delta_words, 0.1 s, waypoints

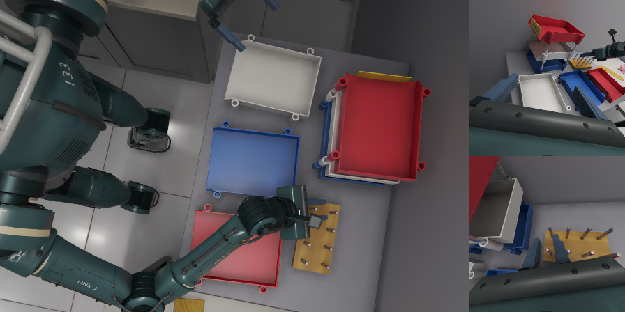R 195 988 1, 73 68 5, 7 0 -100, 24. L 48 892 399, 70 42 -57, -61 -5 -79, 110. Base. Camera 1100, 0 99 13, 100 0 0

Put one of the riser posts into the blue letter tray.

R right 7 down 30 away 3 L right 0 B499500500
